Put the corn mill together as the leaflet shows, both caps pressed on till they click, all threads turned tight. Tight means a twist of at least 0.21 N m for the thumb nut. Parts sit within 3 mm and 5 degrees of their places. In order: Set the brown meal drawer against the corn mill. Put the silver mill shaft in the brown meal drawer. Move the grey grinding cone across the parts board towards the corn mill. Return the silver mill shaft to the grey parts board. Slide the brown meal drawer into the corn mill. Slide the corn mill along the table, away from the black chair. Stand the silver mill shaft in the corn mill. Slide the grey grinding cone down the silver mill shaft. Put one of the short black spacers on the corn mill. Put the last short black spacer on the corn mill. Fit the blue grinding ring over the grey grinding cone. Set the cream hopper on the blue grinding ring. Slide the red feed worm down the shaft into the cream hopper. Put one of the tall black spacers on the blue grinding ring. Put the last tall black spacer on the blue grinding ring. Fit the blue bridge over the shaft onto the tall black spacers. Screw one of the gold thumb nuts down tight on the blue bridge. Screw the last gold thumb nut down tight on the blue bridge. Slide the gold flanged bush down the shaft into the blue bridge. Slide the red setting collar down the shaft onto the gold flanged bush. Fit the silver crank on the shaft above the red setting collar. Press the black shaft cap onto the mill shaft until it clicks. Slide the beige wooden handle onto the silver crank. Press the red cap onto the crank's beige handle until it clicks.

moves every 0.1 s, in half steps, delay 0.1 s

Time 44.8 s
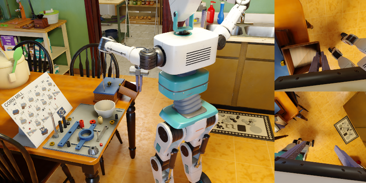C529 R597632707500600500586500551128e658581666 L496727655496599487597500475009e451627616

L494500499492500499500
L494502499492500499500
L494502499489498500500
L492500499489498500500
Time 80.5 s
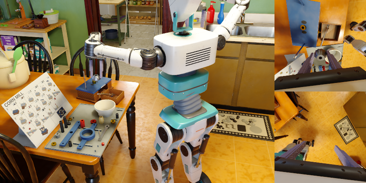C529 R597632707500600500586500551128e658581666 L424695645496597476598500482055e435621588

L454572436497468501500
L456574441499470502500e492524459
L462576446500474500500e495522467
L466580453500478500500
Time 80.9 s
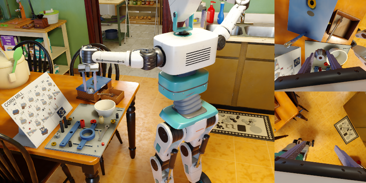C529 R597632707500600500586500551128e658581666 L414712631502597475600500506055e432628578

L466588457499480502500
L470586463499484502500
L477574468500486500500
L485554478500490500500
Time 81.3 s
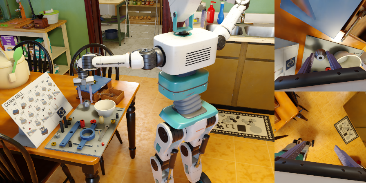C529 R597632707500600500586500551128e658581666 L407731622506597476598499520055e432636575

L492534488500494500500
L495520496
L497514497499498502500
L498510499
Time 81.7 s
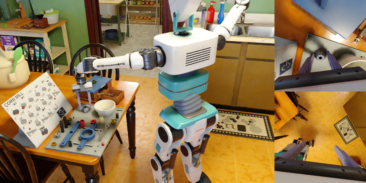C529 R597632707500600500586500551128e658581666 L405739619507597476597499524055e432640576

hold
hold
hold
L500504500
L500504500503502499517
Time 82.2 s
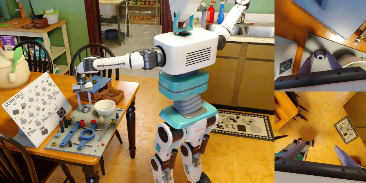C529 R597632707500600500586500551128e658581666 L405739619506597475597501525055e433641576

L500502500
hold
L500502500501500498500
hold
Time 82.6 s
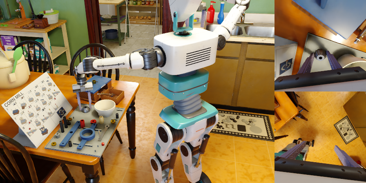C529 R597632707500600500586500551128e658581666 L405739619505597476597500524065e432641575

hold
hold
hold
L498478499e496484498
L500456500
